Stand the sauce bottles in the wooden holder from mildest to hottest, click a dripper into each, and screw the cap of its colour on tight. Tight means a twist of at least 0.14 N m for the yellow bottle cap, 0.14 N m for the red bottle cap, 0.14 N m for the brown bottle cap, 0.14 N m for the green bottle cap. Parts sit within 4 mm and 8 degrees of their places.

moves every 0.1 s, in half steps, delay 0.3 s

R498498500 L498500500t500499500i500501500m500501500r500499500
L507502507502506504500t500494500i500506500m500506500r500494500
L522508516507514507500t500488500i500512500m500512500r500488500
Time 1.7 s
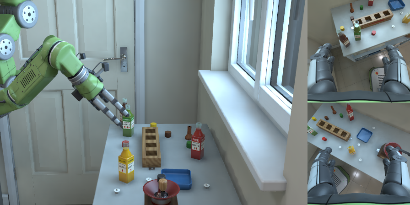C519 R466602537553578532551501414126t518426647i518574647m482574647r482426647e373598535 L428623670567572481467505406126t518574647i518426647m482426647r482574647e353608620

L539514526511522511500t500489500i500512500m500512500r500488500
L550520534514528516500t500491500i500511500m500511500r500489500
L557520540514532518500t500494500i500511500m500511500r500489500
L559520539512536517500t500495500i500511500m500511500r500489500
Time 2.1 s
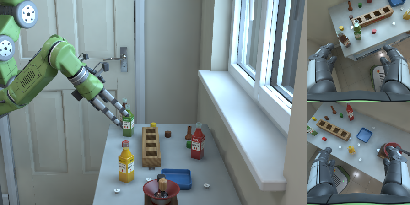C519 R465602536553578532551501414126t518426647i518574647m482574647r482426647e373598535 L431624672563575479460507408114t518565647i518435647m482435647r482565647e354609624

L559520537512536517500t500495500i500511500m500511500r500489500
L557520536510536515500t500493500i500511500m500511500r500489500
L557520536508536515500t500492500i500511500m500511500r500489500
L557520536508536513500t500491500i500512500m500512500r500488500
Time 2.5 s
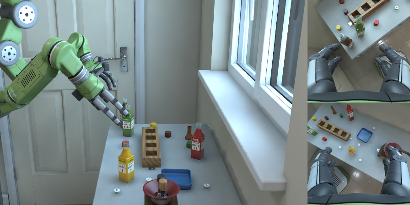C519 R466602537553578532551501414126t518426647i518574647m482574647r482426647e373598535 L443629680547584472438508422092t518556647i518448647m482448647r482552647e365609643

L550516532505534511500t500491500i500505500m500505500r500495500
Re502502500 L542514527503528510500t500491500i500505500m500505500r500495500e559466541
L531510521503522506500t500492500e544470533
Re502502500 L520506512502514504500t500496500e530478519
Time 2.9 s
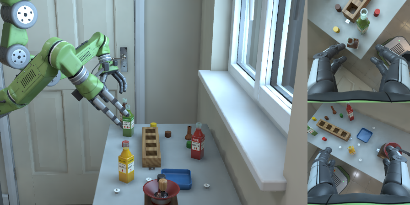C519 R466602537553578532551501414126t518426647i518574647m482574647r482426647e373598535 L455634687528590466419504442069t518547647i518462647m482462647r482538647e382605658

L509502505502508502500t500495500
L500498502t500492499i500512498m500512498r500488498
Lt500497500i500501500m500501500r500499500
hold
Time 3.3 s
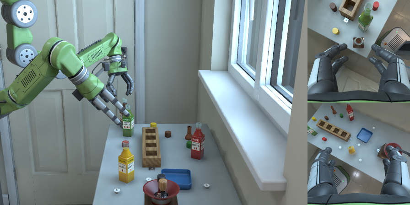C519 R466602537553578532551501414126t518426647i518574647m482574647r482426647e373598535 L461636691518591463411499454058t518538647i518464647m482464647r482536647e392598665

hold
Li500497500m500497500r500503500
Lt500501500
hold
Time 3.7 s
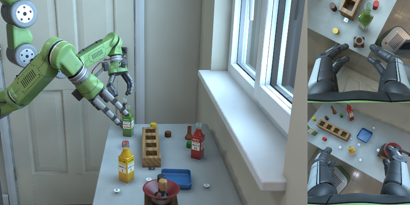C519 R466602537553578532551501414126t518426647i518574647m482574647r482426647e373598535 L461636691518591464411500455051t518534647i518467647m482467647r482533647e393598666

L496498498
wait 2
L498502496
L503520488
L506540479
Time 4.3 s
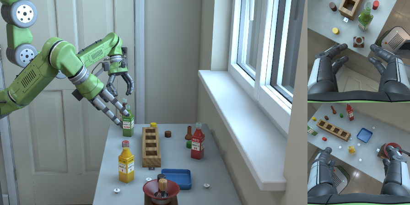C519 R466602537553578532551501414126t518426647i518574647m482574647r482426647e373598535 L461636691518591464411500455054t518535647i518465647m482465647r482535647e392598666

L509550477
L509552477
L507550477
L508546479
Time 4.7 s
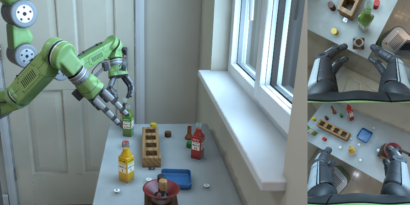C519 R466602537553578532551501414126t518426647i518574647m482574647r482426647e373598535 L462641689518591464411500455054t518535647i518465647m482465647r482535647e392601664

L506536483
L503526488
L499514492
hold
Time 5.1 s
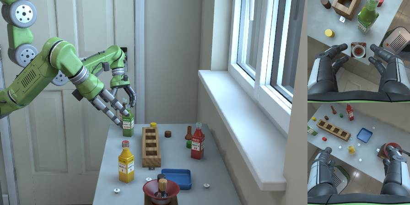C519 R466602537553578532551501414126t518426647i518574647m482574647r482426647e373598535 L464652685518591464411500455054t518535647i518465647m482465647r482535647e391605662

hold
hold
hold
Lt500497500i500503500m500503500r500497500
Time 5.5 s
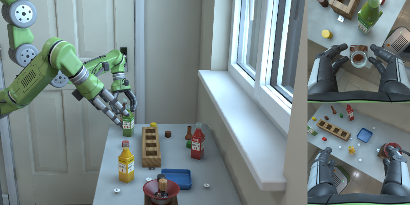C519 R466602537553578532551501414126t518426647i518574647m482574647r482426647e373598535 L465656683518591464411500455054t518535647i518465647m482465647r482535647e391607661

Lt500491500i500508500m500508500r500492500
Lt500498500i500502500m500502500r500498500
Lt500489497i500516496m500516496r500484496
Lt500497500i500502500m500502500r500498500
Lt500495500m500499500r500496500
Lt500488497i500517496m500517496r500483496
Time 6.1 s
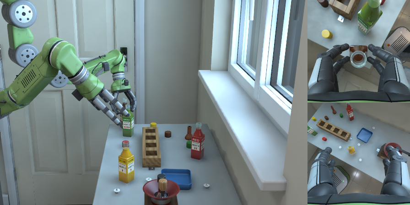C519 R466602537553578532551501414126t518426647i518574647m482574647r482426647e373598535 L465656683518591464411500455044t518529647i518470647m482470647r482530647e391607661

Lt500475489i500538483m500538483r500464484
Lt500465482i500551470m500551471r500453472
Lt500467483i500549471m500549472r500454473
Li500548472
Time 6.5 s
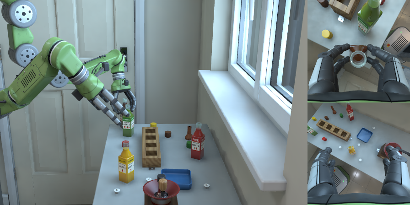C519 R466602537553578532551501414126t518426647i518574647m482574647r482426647e373598535 L465656683518591464411500455038t518526647i518472647m482472646r482526646e391607661

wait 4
L498494498
hold
hold
hold
L498482500
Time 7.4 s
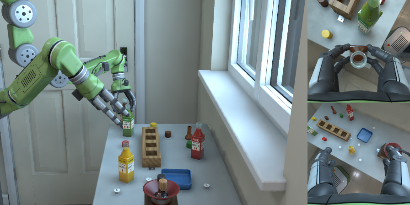C519 R466602537553578532551501414126t518426647i518574647m482574647r482426647e373598535 L465656683518591464411500455035t518525646i518474646m482474646r482525646e391607661

L498468500
L498450500
L498444498
L498458498
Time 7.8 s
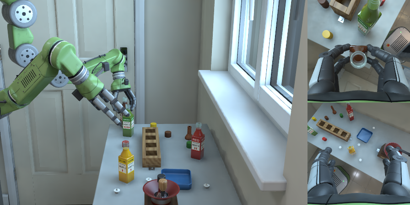C519 R466602537553578532551501414126t518426647i518574647m482574647r482426647e373598535 L465654683518591464411500455035t518525646i518474646m482474646r482525646e391606661

hold
hold
hold
L498496500
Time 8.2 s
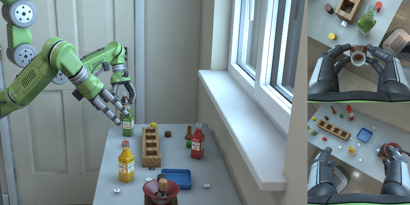C519 R466602537553578532551501414126t518426647i518574647m482574647r482426647e373598535 L465645683519591464411500455035t518524645i518474646m482474646r482525646e392603661

L500494498
L517486492500494500500
L541476485502488502500e529496503
Re500500500 L566470478502480504500
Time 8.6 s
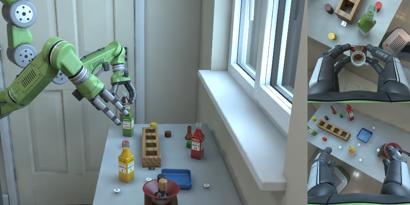C519 R466602537553578532551501414126t518426647i518574647m482574647r482426647e373598535 L465645683518591464411500455035t518524645i518474646m482474646r482525646e392603662

L583468470504474503500
L585468456504468502500
L571472439504464502500
L547476418504462502500
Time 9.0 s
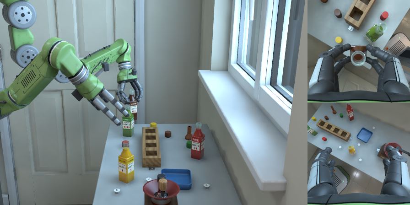C519 R466602537553578532551501414126t518426647i518574647m482574647r482426647e373599535 L476641680520592467416498445035t518524645i518474646m482474646r482525646e397602662

L521482403504460500500
L498490396502460500500
L486494397502464500500e462522450
L482496395502464498500e462522454
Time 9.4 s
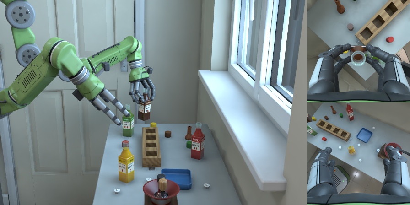C519 R466602537553578532551501414126t518426647i518574647m482574647r482426647e373598535 L490637666525594476433499426035t518524645i518474646m482474646r482525646e404598657

L480498396500464498500e463518456
L480496398500464498500e469512461
L480498398498464496500
L482498399498462496500
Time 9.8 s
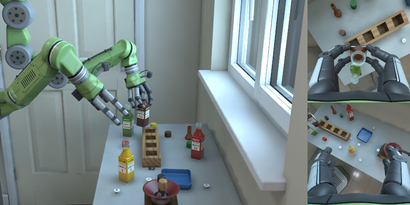C519 R466602537553578532551501414126t518426647i518574647m482574647r482426647e373599535 L488636645531594485456501410035t518524645i518474646m482474646r482525646e397603647

L482498403497462494500
L484498415497464494500
L486500431497470494500
L491506457498480496500
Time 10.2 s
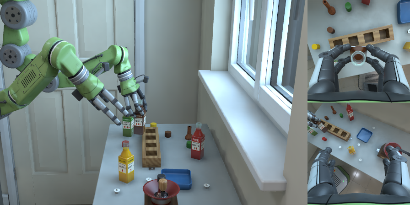C519 R466602537553578532551501414126t518426647i518574647m482574647r482426647e373598535 L485636624536593494482501402035t518524645i518474646m482474646r482525646e390605639

L493514479498490498500
L495510495
hold
L498496500
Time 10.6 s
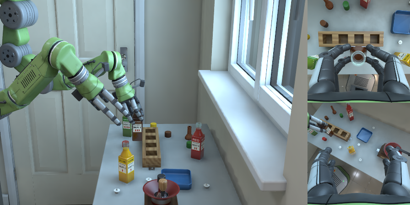C519 R466602536553578532551501414126t518426647i518574647m482574647r482426647e373598535 L483638611540592500501500400035t518524645i518474646m482474646r482525646e388605634

hold
L502498500
L524498501
L549498502500498500500
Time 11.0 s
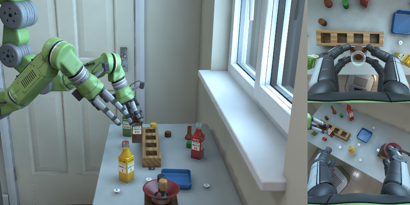C519 R466602537553578532551501414126t518426647i518574647m482574647r482426647e373598535 L483639611540592500502500400035t518524645i518474646m482474646r482525646e388605634

L561498501
L559502501t500468484i500549471m500548472r500454473
L538508501
L514514500
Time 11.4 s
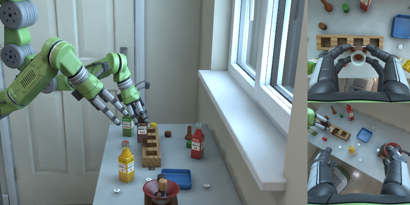C519 R465602537553578532551501414126t518426647i518574647m482574647r482426647e373599535 L490639611540592501502500400035t518524645i518474646m482474646r482525646e392604633

L500518500
L496516500
L498516500
L498516500
